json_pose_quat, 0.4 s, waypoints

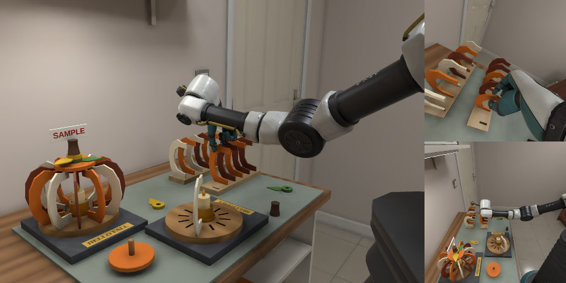R 433 -674 143, 11 -15 -98, -56 -83 6, 6, tips 15 32 124, 16 62 125, 6 44 74, -10 40 66, -21 40 59. Base. Camera 279 320 422, 17 -95 -25, -98 -17 1
{"arm": {"position": [0.433, -0.674, 0.143], "rotation": [0.055, 0.953, -0.290, 0.072], "gripper": 0.006, "thumb": [0.015, 0.032, 0.124], "index": [0.016, 0.062, 0.125], "middle": [0.006, 0.044, 0.074], "ring": [-0.010, 0.040, 0.066], "little": [-0.021, 0.040, 0.059]}, "base": [0.000, 0.000, 0.000]}

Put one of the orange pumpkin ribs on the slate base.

{"arm": {"gripper": 0.000, "thumb": [0.015, 0.038, 0.124], "index": [0.016, 0.056, 0.125], "ring": [-0.010, 0.040, 0.065], "little": [-0.021, 0.040, 0.060]}}
